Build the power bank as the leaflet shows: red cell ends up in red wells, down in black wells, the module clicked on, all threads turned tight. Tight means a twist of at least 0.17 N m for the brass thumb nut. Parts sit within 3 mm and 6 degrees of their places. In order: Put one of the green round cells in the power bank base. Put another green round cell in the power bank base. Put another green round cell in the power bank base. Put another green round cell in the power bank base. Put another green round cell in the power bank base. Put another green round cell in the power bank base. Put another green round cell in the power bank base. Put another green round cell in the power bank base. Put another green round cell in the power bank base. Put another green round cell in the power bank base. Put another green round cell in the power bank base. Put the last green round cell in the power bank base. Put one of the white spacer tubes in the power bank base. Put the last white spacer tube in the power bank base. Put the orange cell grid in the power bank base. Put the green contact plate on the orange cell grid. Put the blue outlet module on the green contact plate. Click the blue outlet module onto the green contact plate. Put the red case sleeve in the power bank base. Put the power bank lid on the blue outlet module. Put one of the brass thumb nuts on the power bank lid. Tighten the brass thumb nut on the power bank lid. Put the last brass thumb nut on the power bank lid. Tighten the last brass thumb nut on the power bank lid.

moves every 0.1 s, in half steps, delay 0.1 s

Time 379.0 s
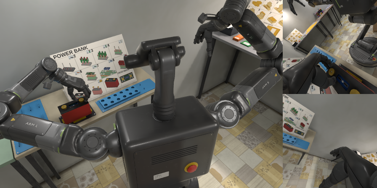C543 R565604442500600500473500596096t515488623i521606624m504606625r487607622l472604602e632606409 L420663422500600500401500487030t514474624i524429626m507429626r490460566l478461559e381615347

hold
Lt501503500
hold
L501490498t502504501
L501472498i500500499
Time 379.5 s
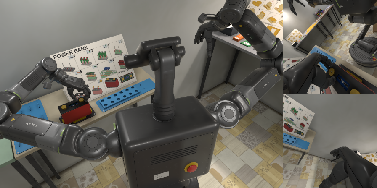C543 R565604442500600500473500596096t515488623i521606624m504606625r487607622l472604602e632606409 L420663422500600500401500487032t514476624i524429626m507429626r490460566l478461559e381615347

L503446492t501505500i500496499m500496499
L509418482t500510500i500490500m500490500
L516404462t500513500i500487501m500487500e501478476
L526410442t500510500e499482462
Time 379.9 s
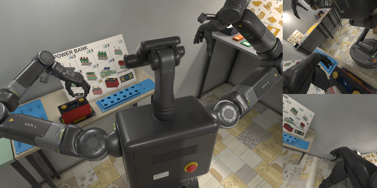C543 R565604442500600500473500596096t515488623i521606624m504606625r487607622l472604602e632606409 L421649419500600500401500486050t515485625i524420626m507420625r490460566l478461559e381612345

L530426430499500502500e498488456
L529442432
L521458448
L512476474i500500499
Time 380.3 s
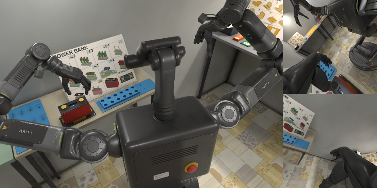C543 R565604442500600500473500596096t515488623i521606624m504606625r487607622l472604602e632606409 L427637406499600500401500486060t515491625i524416626m507416625r490460566l478461559e380611337

hold
hold
hold
hold
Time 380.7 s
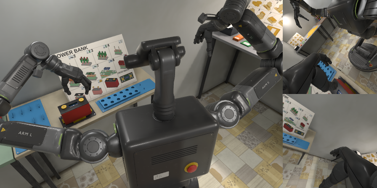C543 R565604442500600500473500596096t515488623i521606624m504606625r487607622l472604602e632606409 L427636406500600500401500486060t515491624i524416625m507416625r490460566l478461559e380611337

hold
L502500501
hold
hold
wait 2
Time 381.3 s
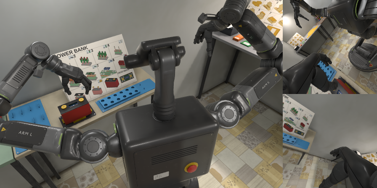C543 R565604442500600500473500596096t515488623i521606624m504606625r487607622l472604602e632606409 L427636406500600500401500486060t515491624i524416625m507416625r490460566l478461559e380611337

hold
hold
hold
hold
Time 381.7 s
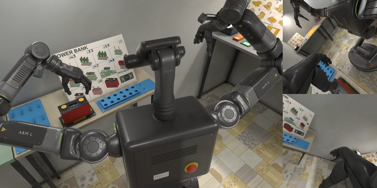C543 R565604442500600500473500596096t515488623i521606624m504606625r487607622l472604602e632606409 L427636406500600500401500486060t515491624i524416625m507416625r490460566l478461559e380611337

hold
hold
hold
hold
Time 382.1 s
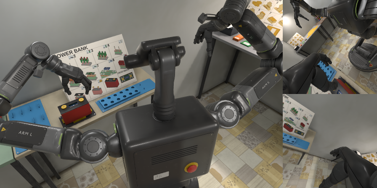C543 R565604442500600500473500596096t515488623i521606624m504606625r487607622l472604602e632606409 L427636406500600500401500486060t515491624i524416625m507416625r490460566l478461559e380611337

done
